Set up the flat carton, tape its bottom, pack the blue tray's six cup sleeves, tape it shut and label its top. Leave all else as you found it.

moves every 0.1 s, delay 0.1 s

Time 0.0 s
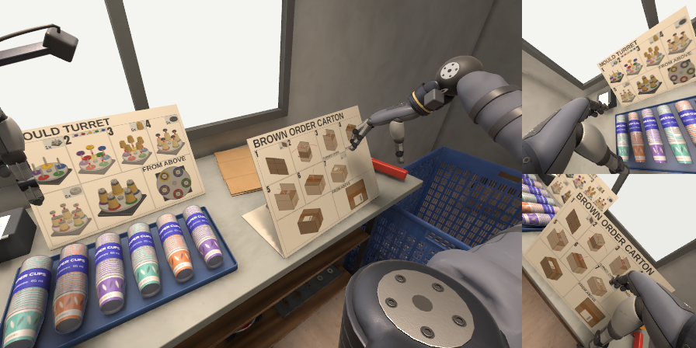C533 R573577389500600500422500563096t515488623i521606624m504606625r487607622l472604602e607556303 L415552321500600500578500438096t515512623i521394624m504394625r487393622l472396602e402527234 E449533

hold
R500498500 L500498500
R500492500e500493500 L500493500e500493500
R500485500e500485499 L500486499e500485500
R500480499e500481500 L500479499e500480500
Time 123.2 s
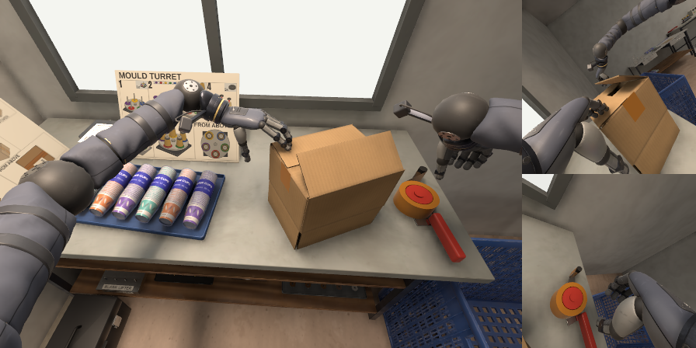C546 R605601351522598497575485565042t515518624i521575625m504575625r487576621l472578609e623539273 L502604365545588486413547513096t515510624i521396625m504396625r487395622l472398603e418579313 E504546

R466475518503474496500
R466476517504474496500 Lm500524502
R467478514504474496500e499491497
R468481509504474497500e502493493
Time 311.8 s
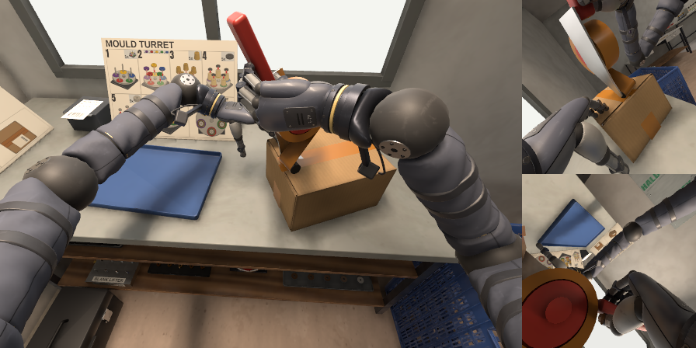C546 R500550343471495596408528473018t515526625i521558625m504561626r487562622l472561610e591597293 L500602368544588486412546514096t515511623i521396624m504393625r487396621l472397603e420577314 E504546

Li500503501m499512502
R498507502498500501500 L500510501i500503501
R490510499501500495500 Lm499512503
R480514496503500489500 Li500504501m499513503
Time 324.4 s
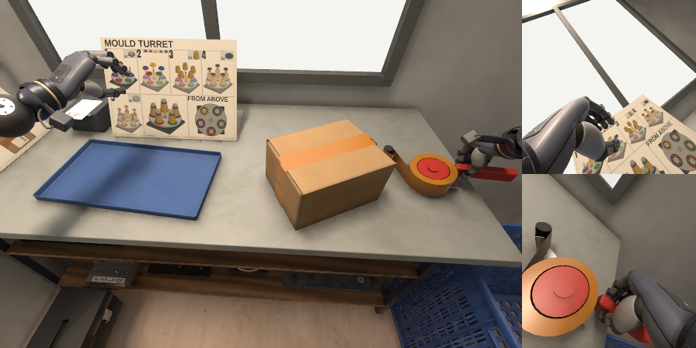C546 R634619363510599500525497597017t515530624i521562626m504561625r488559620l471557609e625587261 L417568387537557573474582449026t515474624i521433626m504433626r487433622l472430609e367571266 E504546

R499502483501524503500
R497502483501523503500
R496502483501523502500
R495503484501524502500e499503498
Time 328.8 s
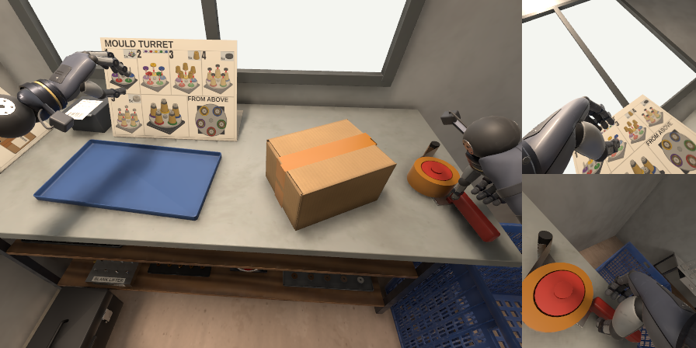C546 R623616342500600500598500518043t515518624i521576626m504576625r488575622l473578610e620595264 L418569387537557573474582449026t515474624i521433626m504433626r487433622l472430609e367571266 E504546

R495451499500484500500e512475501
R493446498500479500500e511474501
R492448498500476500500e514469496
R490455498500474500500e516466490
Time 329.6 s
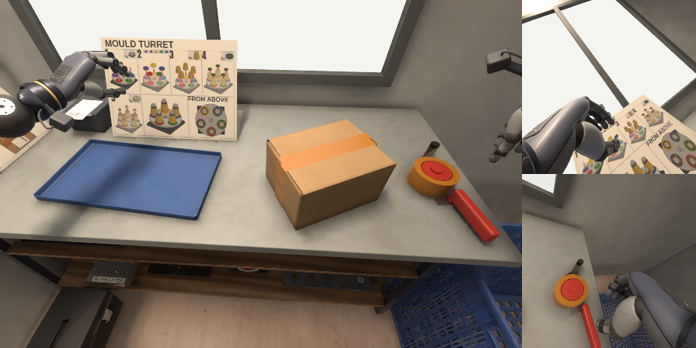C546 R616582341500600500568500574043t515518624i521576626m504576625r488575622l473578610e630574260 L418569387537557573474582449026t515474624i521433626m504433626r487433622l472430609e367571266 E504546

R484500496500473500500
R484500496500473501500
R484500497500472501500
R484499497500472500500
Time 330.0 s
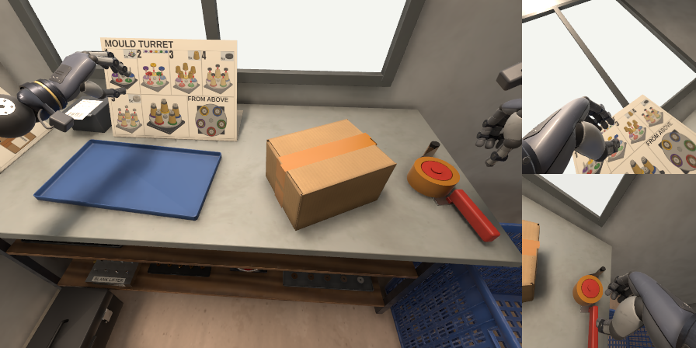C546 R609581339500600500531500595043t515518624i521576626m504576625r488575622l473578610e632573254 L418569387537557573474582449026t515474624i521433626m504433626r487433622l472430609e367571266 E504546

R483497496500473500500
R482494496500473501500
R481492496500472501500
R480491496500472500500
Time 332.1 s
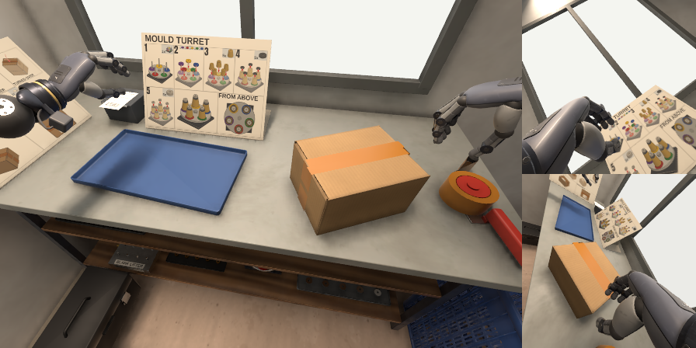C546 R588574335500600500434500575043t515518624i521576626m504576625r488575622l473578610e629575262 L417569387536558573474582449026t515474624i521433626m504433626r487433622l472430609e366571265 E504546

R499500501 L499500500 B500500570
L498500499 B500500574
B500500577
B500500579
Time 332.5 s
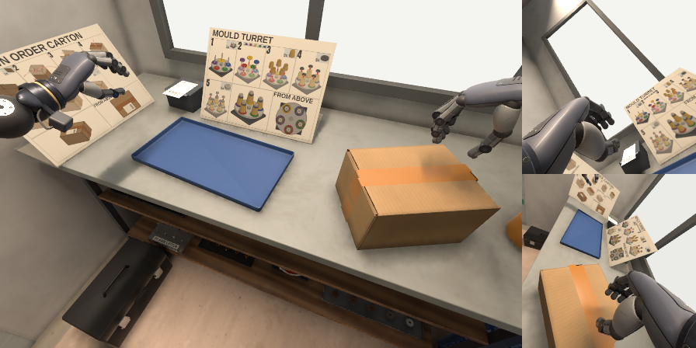C546 R588574336500600500434500575043t515518624i521576626m504576625r488575622l473578610e628575263 L417569386536558573474582448026t515474624i521433626m504433626r487433622l472430609e366570265 E504546

B500500578
B500500575
B500500572
B500500567
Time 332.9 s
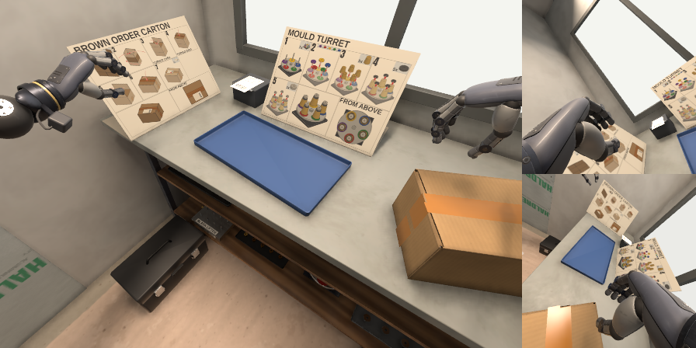C546 R588574336500600500434500575043t515518624i521576626m504576625r488575622l473578610e629575263 L417569386536557573474582449026t515474624i521433626m504433626r487433622l472430609e367571265 E504546

B500500561
L501500500 B499500553
R501500499 B499500544
L501499500 B500500534
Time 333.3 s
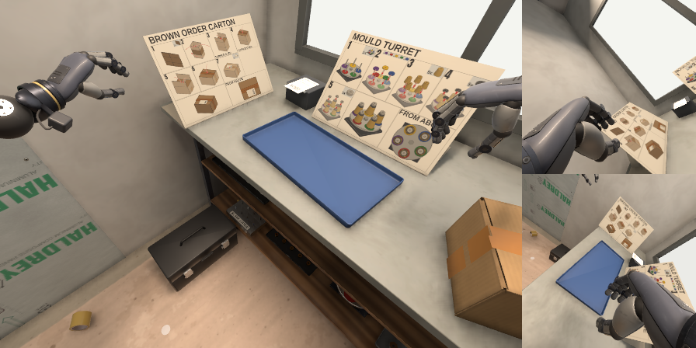C546 R588574336500600500434500575043t515518624i521576626m504576625r488575622l473578610e629575263 L417569386536557573474582449026t515474624i521433626m504433626r487433622l472430609e367571265 E504546

B500500524
R501501500 L502500501 B500500514
R502500499 L502500501 B503500505
B513500500
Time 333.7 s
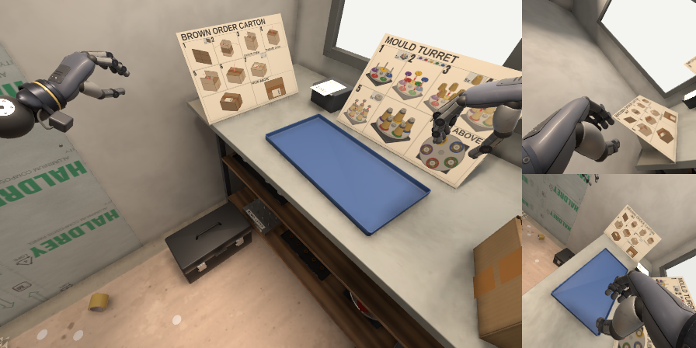C546 R588574335500600500434500575043t515518624i521576626m504576625r488575622l473578610e629575262 L417569387536557573475582448026t515474624i521433626m504433626r487433622l472430609e367570265 E504546

B528500499
B542500499
B550500499
B550500499
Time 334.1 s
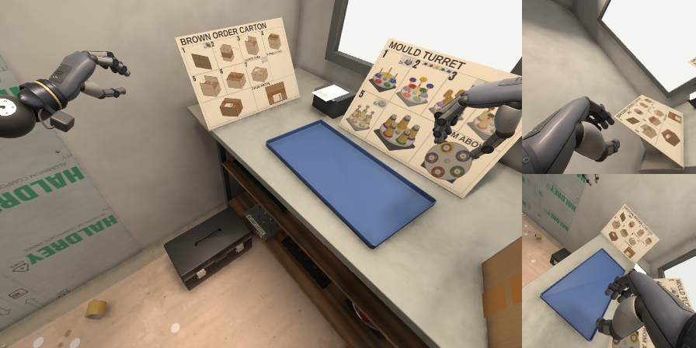C546 R588573336500600501434500575043t515518624i521576626m504576625r488575622l473578610e629575263 L417568387536557574474582449026t515474624i521433626m504433626r487433622l472430609e367570267 E504546

B542500499
B529500500
L500497496 B513500500
B502500496
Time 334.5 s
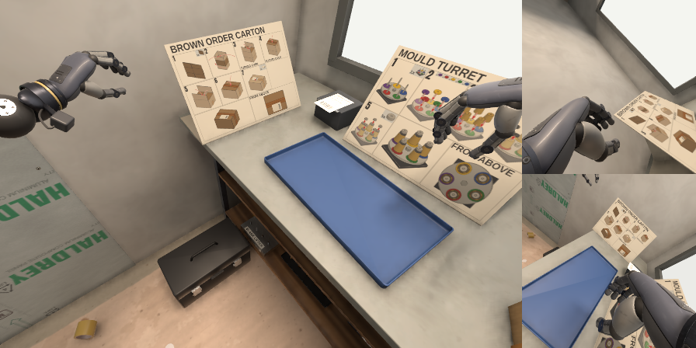C547 R588574335500600500434500575043t515518624i521576626m504576625r488575622l473578610e629575262 L417569387536558573474582448026t515474624i521433626m504433626r487433622l472430609e367570266 E504546

B498500488
B499500478
L502501502500501500500 B500500468
R502502501 B500500459
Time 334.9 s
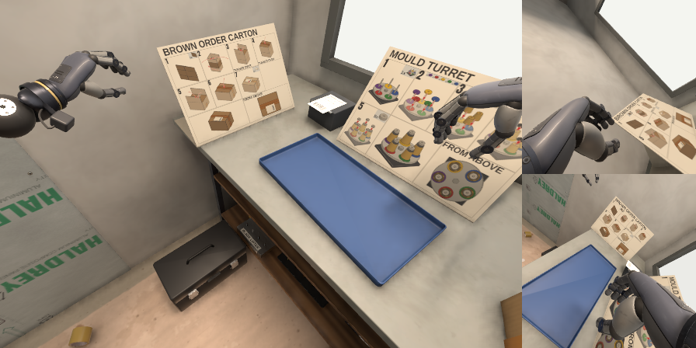C546 R588573335500600500434500575043t515518624i521576626m504576625r488575622l473578610e629575263 L418568387536557574474582449026t515474624i521433626m504433626r487433622l472430609e367570266 E504546

R501500499500501500500 B500500451
R501499498 L501498498 B500500444
L502499499 B500500438
B500500433
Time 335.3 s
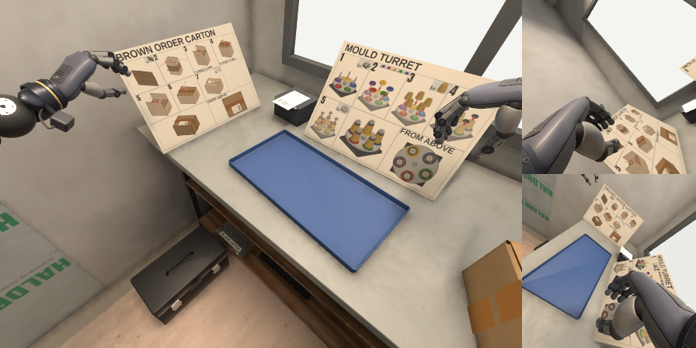C546 R589574335500600500434500575043t515518624i521576626m504576625r488575622l473578610e629575262 L418569387537557573474582449026t515474624i521433626m504433626r487433622l472430609e367571266 E504546

B500500428
B500500424
R501499498 B500500421
B500500420
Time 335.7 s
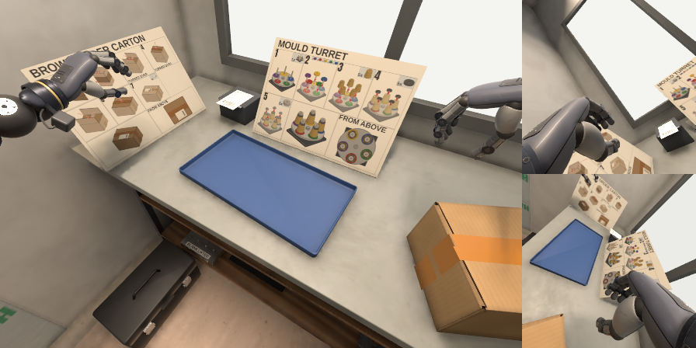C546 R589574335500600500434500575043t515518624i521576626m504576625r488575622l473578610e629575262 L418569387537557573474582449026t515474624i521433626m504433626r487433622l472430609e367571266 E504546

B500500420
B500500422
B500500424
B500500428
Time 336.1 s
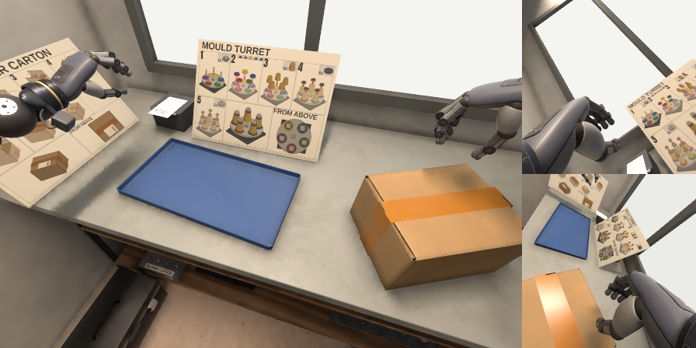C546 R589574335500600500434500575043t515518624i521576626m504576625r488575622l473578610e629575261 L418569387537557573474582449026t515474624i521433626m504433626r487433622l472430609e367571266 E504546

R499500500 B500500432
B500500438
B500500445
B500500452
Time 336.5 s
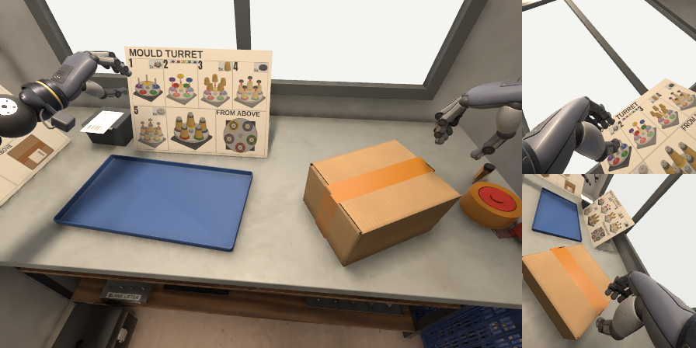C546 R589574335500600500434500575043t515518624i521576626m504576625r488575622l473578610e629575262 L418569387537557573474582449026t515474624i521433626m504433626r487433622l472430609e367571266 E504546

B500500460
L499500499 B500500469
R499500501 L498500499 B500500479
B500500488
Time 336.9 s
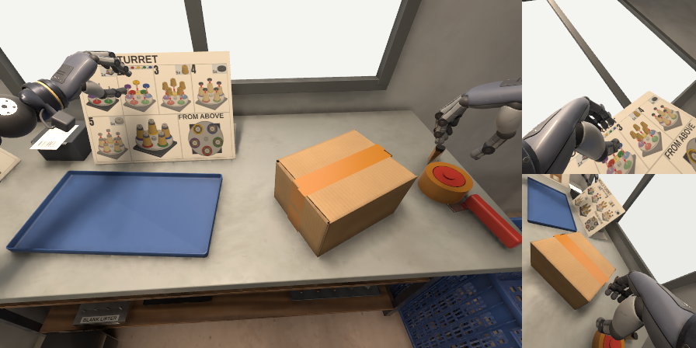C546 R589574335500600500434500575043t515518624i521576626m504576625r488575622l473578610e629575262 L418569387537557573474582449026t515474624i521433626m504433626r487433622l472430609e367571266 E504546

R498500501 L498500500
hold
hold
hold
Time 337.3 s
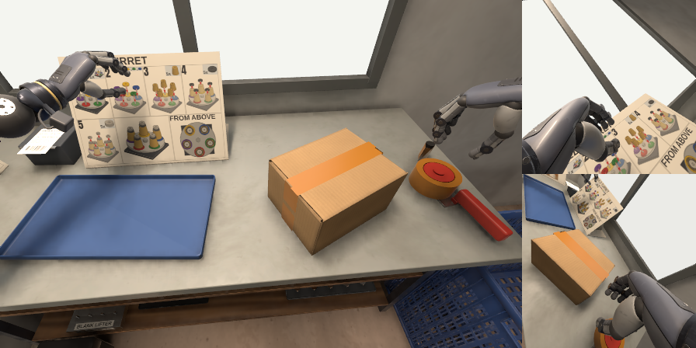C546 R588574335500600500434500575043t515518624i521576626m504576625r488575622l473578610e629575262 L417569387537557573474582449026t515474624i521433626m504433626r487433622l472430609e367571266 E504546

L484503495500499500500
L467508489500497500500
L456511486500496500500
L452511485500496500500
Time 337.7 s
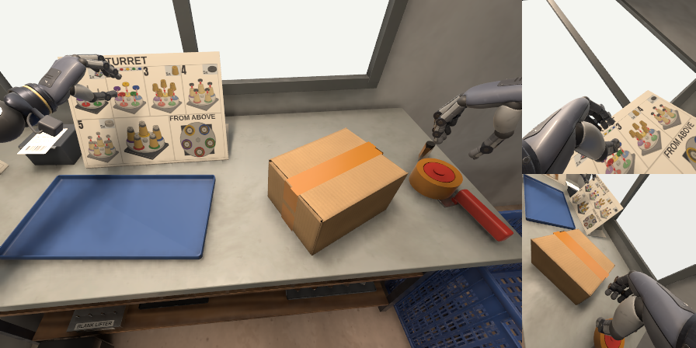C546 R588574335500600500434500575043t515518624i521576626m504576625r488575622l473578610e628575262 L410570385535557574475582448026t515474624i521433626m504433626r487433622l472430609e366574262 E504546

L451511485500496500500e499517479
L452511486500496500500e503524482
L451512485500495500500e504522484
L450512485500495500500
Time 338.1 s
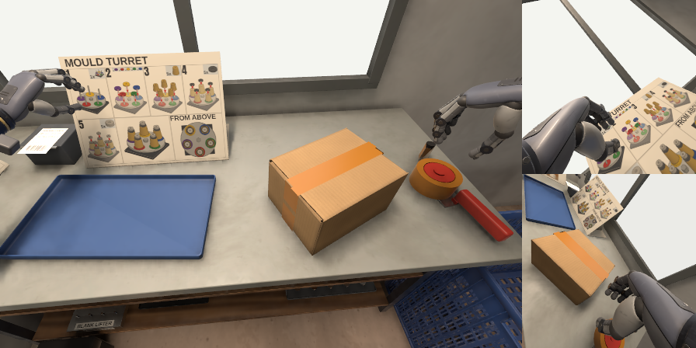C546 R588574335500600500434500575043t515518624i521576626m504576625r488575622l473578610e629575262 L389575378531557576478582447026t515474624i521433626m504433626r487433622l472430609e365582252 E504546

L450512485500496500500
L451512485499496500500
L452512485499496500500e501505494
L452512486500495500500e501504496
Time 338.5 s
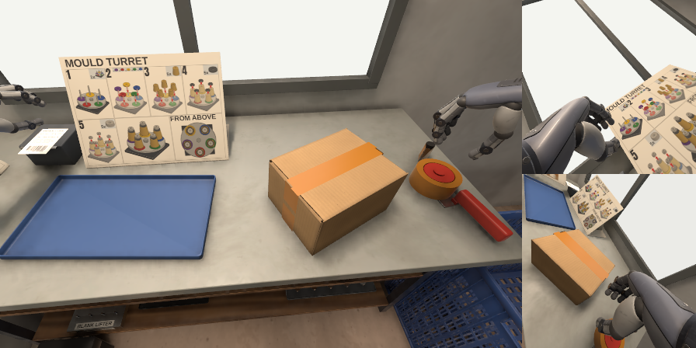C546 R588574335500600500434500575043t515518624i521576626m504576625r488575622l473578610e629575262 L367581372526557578482582446026t515474624i521433626m504433626r487433622l472430609e367589247 E504546

L454517487500495500500e502506500
L459525488500497500500
L473536493500498500500
L488546499
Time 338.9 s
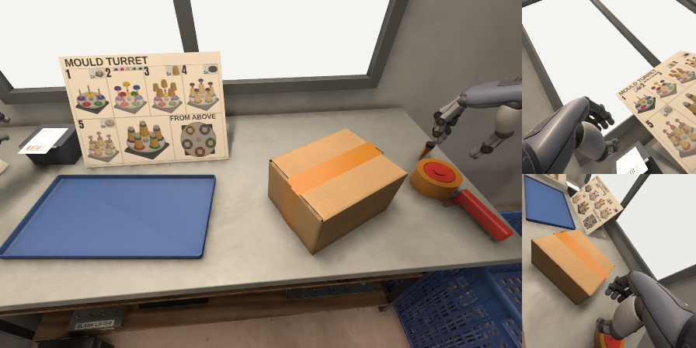C546 R588574335500600500434500575043t515518624i521576626m504576625r488575622l473578610e629575262 L347588366521557579485582445026t515474624i521433626m504433626r487433622l472430609e368591247 E504546

L497546502
L501539504e511514510
L503527507
L503516511
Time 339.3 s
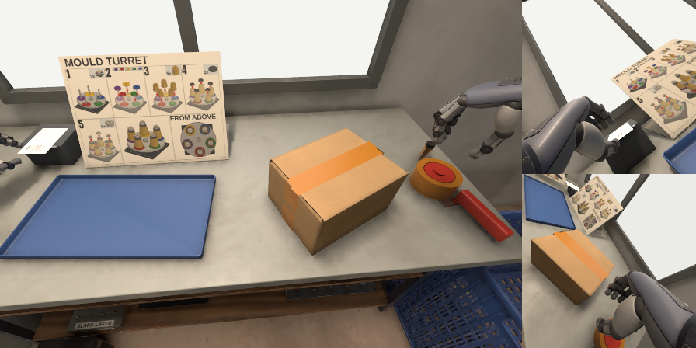C546 R588574335500600500434500575043t515518624i521576626m504576625r488575622l473578610e629575262 L344607366521557580486582445026t515474624i521433626m504433626r487433622l472430609e374600252 E504546

L503508514
L503503515
L504501514
L504500513
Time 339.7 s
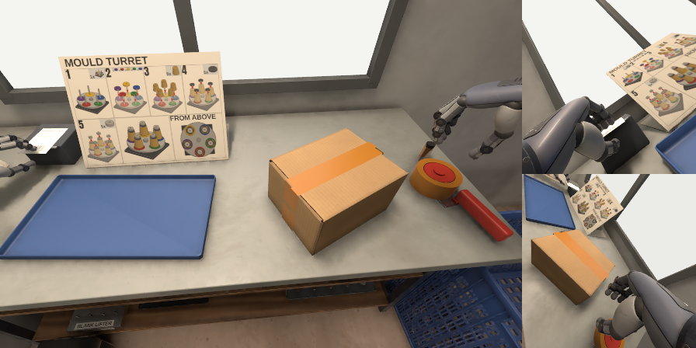C546 R588574335500600500434500575043t515518624i521576626m504576625r488575622l473578610e629575262 L345612372521557580486582445026t515474624i521433626m504433626r487433622l472430609e376601259 E504546

L502499508
hold
hold
hold
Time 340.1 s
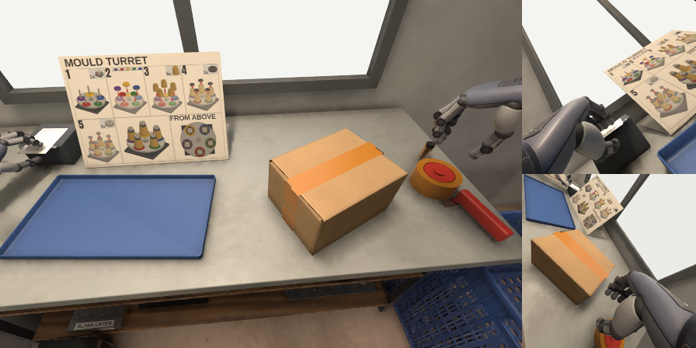C546 R588574335500600500434500575043t515518624i521576626m504576625r488575622l473578610e629575262 L346612375520557579486582445026t515474624i521433626m504433626r487433622l472430609e377600263 E504546

hold
R497491504499492500500t500501500i500499500r500499500l500499500 Lt500495500i500505500m500505500r500504500l500504500
R494483509498484500500t500506500i500496500m500499500 Lm500506500r500505500l500505500
R489484515497479500500t500501500i500499500m500499500 Lt500495500i500506500m500506500r500505500l500505500
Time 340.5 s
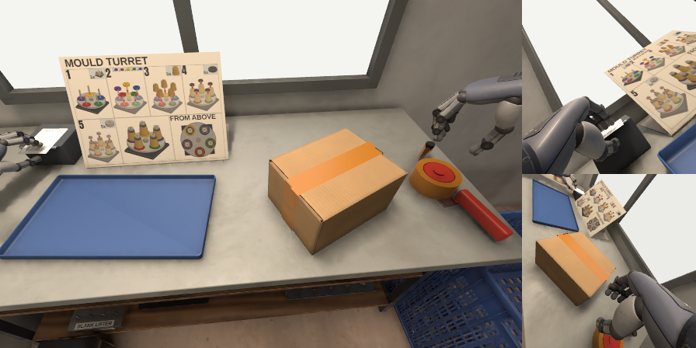C546 R587571337500600499428501570042t515518624i521575626m504576625r488575622l473577609e627575265 L346612375520557580486582445021t515471624i521435626m504435626r487435622l472432609e377600263 E504546

R485491518496476500500e482484534 Lt500496500i500506500m500506500r500505500l500505500
R483497521496475500500e483478530 Lt500496500i500506500m500506500r500505500l500505500
R482502522497475500500e481478529 Lt500496500i500506500m500506500r500505500l500505500
R481513524497476499500e479482527 Lt500496500i500507499m500501499r500505500l500505500
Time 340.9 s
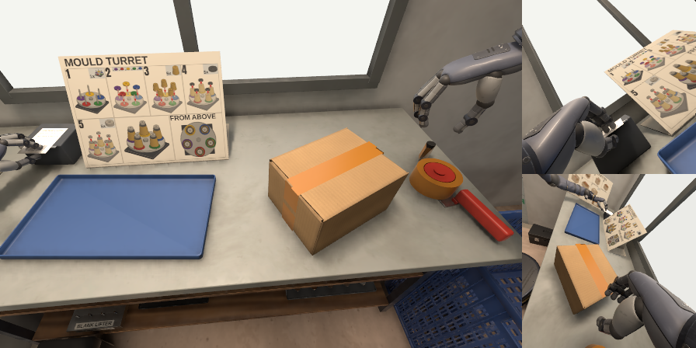C546 R582568343501600494410504544040t515519624i521574626m504575625r488575622l473577609e620568279 L346612375520557579486582445010t515467624i521442626m504441626r487440622l472438609e377600263 E504546

R481524525497477499500e477488525 Lt500495500i500507499m500500499r500505500l500505500
R482531524498479499500e475498523 Lt500495500i500501499r500505500l500505500
R483534521499482499500e475502522 Lt500495500r500504500l500504500
R487528516499486499500e478504517 Lt500497499i499505499r500505500l500505500
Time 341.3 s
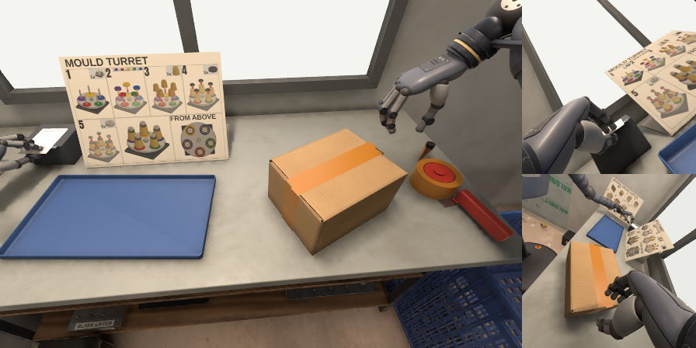C546 R573579355505599490400506506041t515519624i521574626m504575625r488575622l473577609e609563291 L346612375520557580486582445004t515463625i522444626m504443625r487446622l472445609e377600263 E504546

R492519511499491499500 Lt500493497i499507498m500502499r500502499
R496510505500496499500 L500498498t501492497i499508498r501503498
R498502501500499500500 L500495495t501491497i500506498r501503499
R499499500 L499490492r501502499
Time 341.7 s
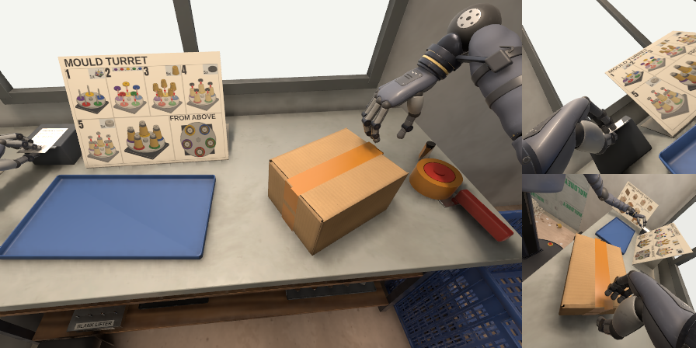C546 R570586359508599490400507494041t515519624i521574626m504575625r488575622l473577609e602564297 L346611374520557580486582445001t515461624i521446626m504445624r487448622l472449609e377600262 E504546

L499485490t502493498i500508497r500502499
L500481489t501493498i499509497m500501500r500502499
L501479492t501492497e490491485
L500479494m500502500
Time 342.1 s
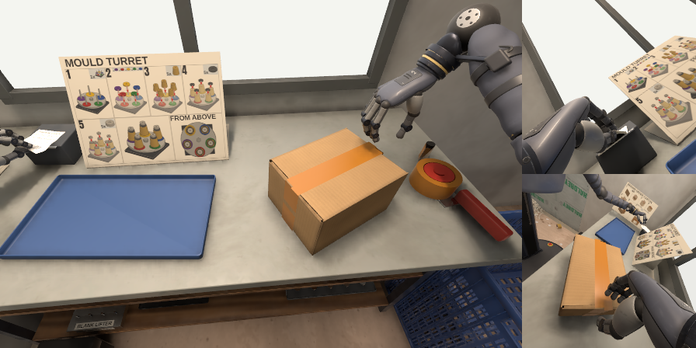C546 R569586359507599490400507494041t515519624i521574626m504575625r488575622l473577609e602564297 L346605371520557580486582445000t515459624i521448625m504445624r488450621l472449609e375599257 E504546

L500477494t502492497
R501500499 L501469496t502493498i499505498m500501500
L501461498t502495499m500499500
L500456498
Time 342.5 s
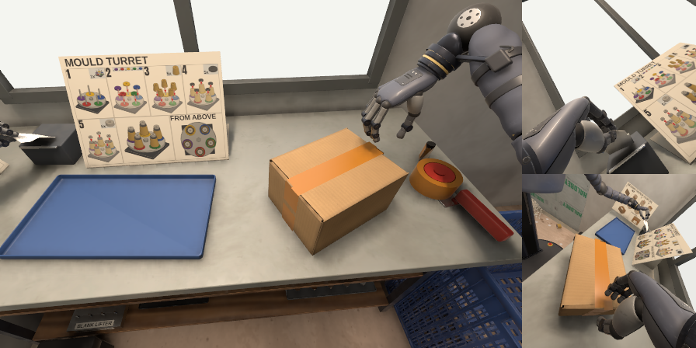C546 R570586359507599490400507494041t515519624i521574626m504575625r488575622l473577609e602564297 L346592369520557579486582445000t515459624i521448625m504446625r488450621l472449609e371594252 E504546

L500456499e488474495
L501456499i500504498e488472496
L503456498500501500500e490473496
R500500500 L514460497500503500500
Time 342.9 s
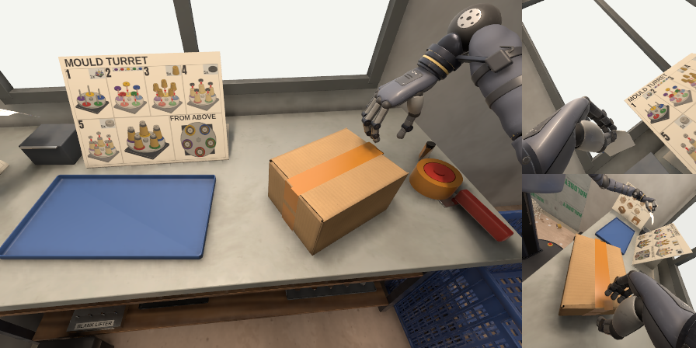C546 R570586359507599490400507494041t515519624i521574626m504575625r488575622l473577609e602564297 L346575369520557579486582444000t515459624i521448625m504445625r488450621l472449609e366584249 E504546

L527468497500504500500i500506498m500501499l500501500
L538481497500506500500
L545492496500507500500
L547499496501508500500e500503492
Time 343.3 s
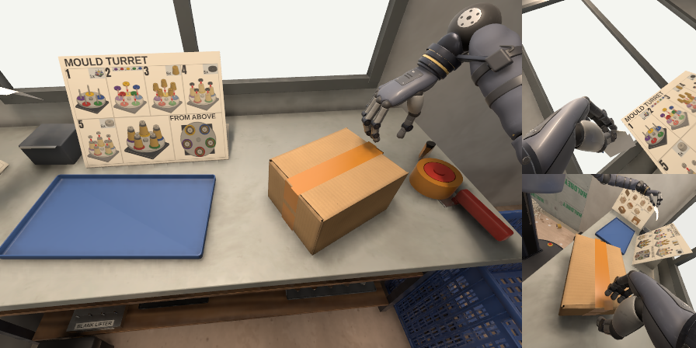C546 R570586359507599490400507494041t515519624i521574626m504575625r488575622l473577609e602564297 L360561367526558577481582445000t515459624i522448625m504445624r488450621l472450609e363577247 E504546

L544500496501508500500e500502495
R500500500 L527500497500505500500t501493497m500501500e501503498
L509500499t501495498
hold
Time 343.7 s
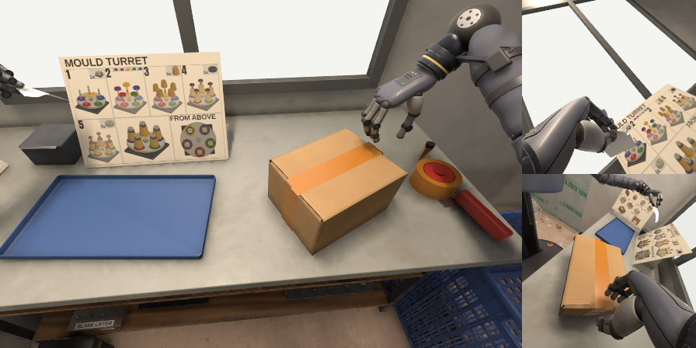C546 R570586359507599490400507494041t515519624i521574626m504575625r488575622l473577609e602564297 L375561366533557575477582447000t515459624i522448625m504446624r488450621l472450609e363578244 E504546

hold
L500500499
hold
hold
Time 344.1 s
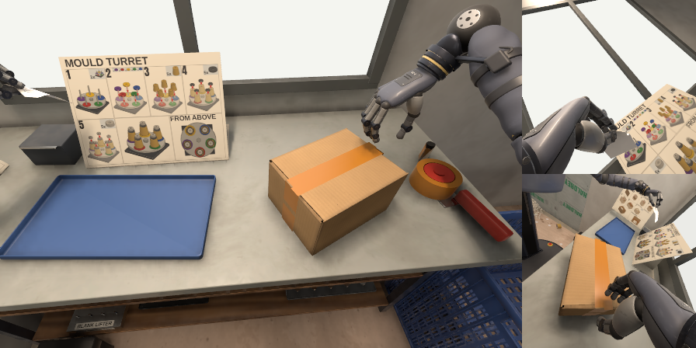C546 R570586359507599490400507494041t515519624i521574626m504575625r488575622l473577610e602564297 L375561365533557575477582448000t515459624i522449625m504446624r488450621l472450609e363579244 E504546

R501500500 Li499504499r500501499
hold
hold
hold
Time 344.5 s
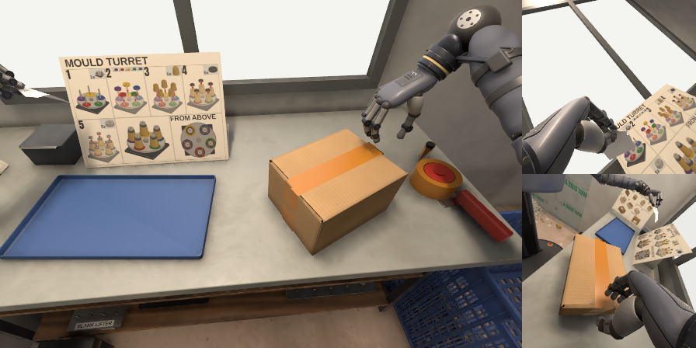C546 R570587359507599490400507494041t515519624i521574626m504575625r488575622l473577609e602564297 L375561365533557575477582448000t515459624i521448626m504446624r488451620l472450609e363579244 E504546

L521500499500503500500
L541500497500507500500
L549500496500508500500e499498499
L549499496500508500500e498494499
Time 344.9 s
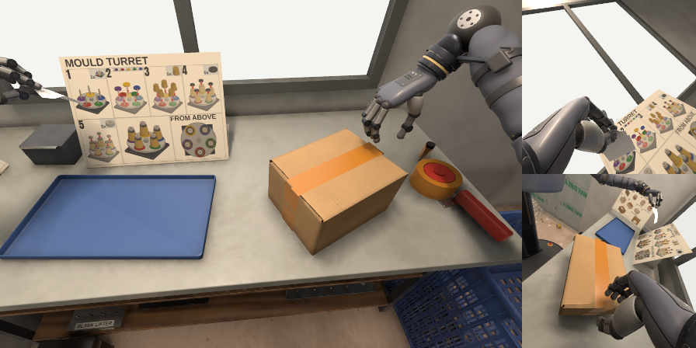C546 R570586359507599490400507494041t515519624i521574626m504575625r488575622l473577609e602564297 L387561365538557573473582449000t515459624i521448626m504446624r488451620l472450609e364579244 E504546

L548500496500508500500e499495503
L548500496500508500500e499494505
L548500496500508500500e499492507
L548500496500508500500e499491510
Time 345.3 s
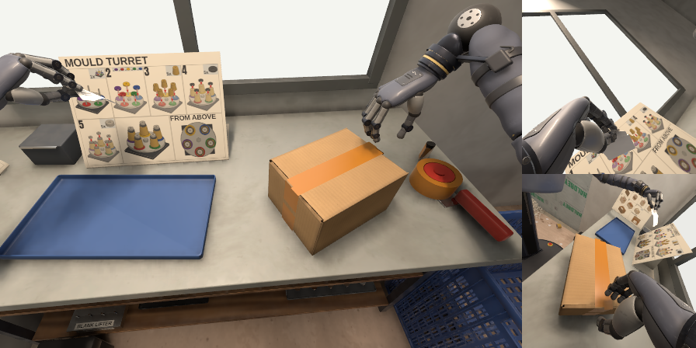C546 R570586359507599490400507494041t515519624i521574626m504575625r488575622l473577609e602564297 L409562363546558568467582453000t515459624i521448626m504446624r488451620l472450609e363576245 E504546

L548500496501508500500e500493512
L548500496501508500500t502494498i499505498m500501500
L548499496500508500500t502492498i499506498
L549500496500508499500t502491497m501502499
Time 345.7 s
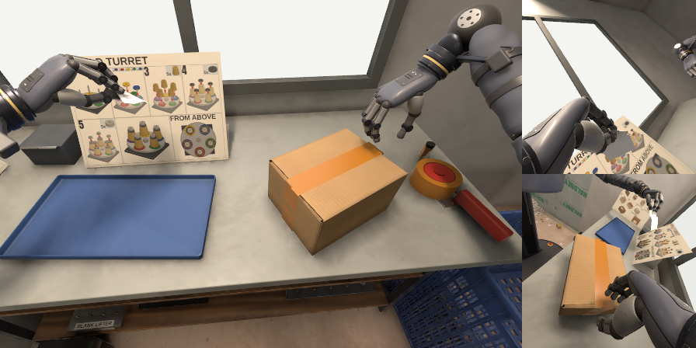C546 R570586359507599490400507494041t515519624i521574626m504575625r488575622l473577609e602564297 L430562361553558562461582457000t515459624i521448626m504446624r488451620l472450609e363573251 E504546

L549500496500508500500
L549500496500508500500t502493498
L548500496500508500500t502492497i499508497
L549501496500508500500t502493498i500507497
